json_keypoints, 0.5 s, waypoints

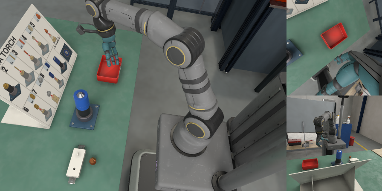R 396 -200 212, -28 67 -69, -11 -73 -67, 81, tips 13 -10 103, 18 89 104, 3 90 105. Base. Camera 304 345 815, -5 -57 -82, -99 -9 12
{"arm": {"points": [430.2, -280.7, 294.4, 401.9, -163.4, 245.7, 390.7, -237.2, 178.3], "thumb": [12.6, -10.4, 103.3], "index": [17.8, 89.0, 104.3], "middle": [3.4, 89.6, 105.3]}, "base": [0.0, 0.0, 0.000]}

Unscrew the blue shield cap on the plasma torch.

{"arm": {"points": [479.7, -151.4, 305.6, 486.6, -72.8, 202.2, 437.8, -158.5, 182.6], "thumb": [12.6, -10.3, 103.3]}, "base": [0.0, -0.2, 0.000]}
